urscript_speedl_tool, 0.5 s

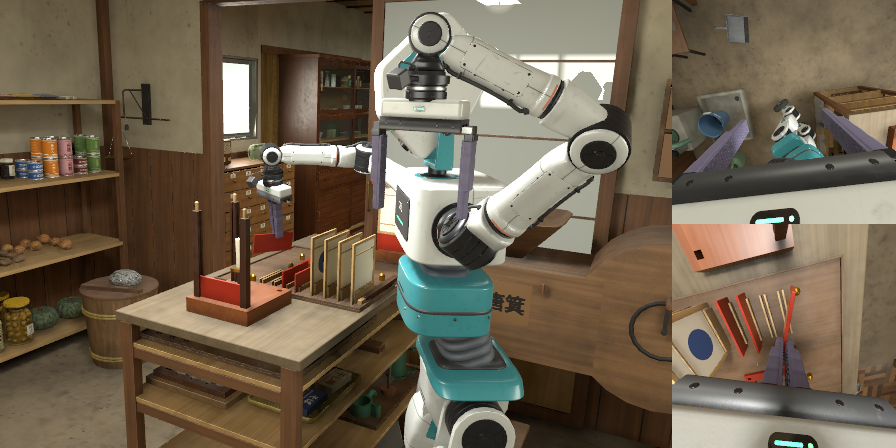R -173 445 1815, 7 99 15, -65 -7 76, 5. L 136 173 914, 0 100 0, -88 0 47, 128. Base. Camera 604, 1 22 98, 100 -3 0

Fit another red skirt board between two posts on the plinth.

speedl(in_tool([-0.014, -0.033, -0.027, 0.09, 0.11, 1.04]), a=5) # right
rq_move(255) # right
speedl(in_tool([0.000, 0.000, 0.000, 0.00, 0.00, 0.00]), a=5) # left
rq_move(0) # left
set_base([0.000, 0.000, 0.000])
